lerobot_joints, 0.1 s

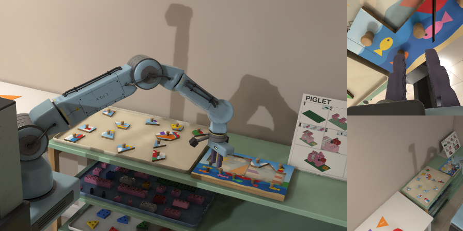R joints 41 60 -8 67 -8 63 -31, 524 -460 67, 1 1 -100, -59 -80 -1, 23. Torso joints 498. Base. Camera -911 -811 859, 86 31 -39, 37 -93 7
{"j1.pos": 41.2, "j2.pos": 60.0, "j3.pos": -7.7, "j4.pos": 66.7, "j5.pos": -8.0, "j6.pos": 63.2, "j7.pos": -31.2, "grip.pos": 32, "t1.pos": 498.3, "forward.pos": 0.0, "left.pos": 0.0, "turn_left.pos": 0.0}

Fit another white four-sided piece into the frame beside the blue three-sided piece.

{"j1.pos": 37.3, "j2.pos": 55.2, "j3.pos": -7.6, "j4.pos": 77.6, "j5.pos": -6.0, "j6.pos": 56.2, "j7.pos": -27.1, "grip.pos": 32, "t1.pos": 498.2, "forward.pos": 0.0, "left.pos": -0.2, "turn_left.pos": 0.0}
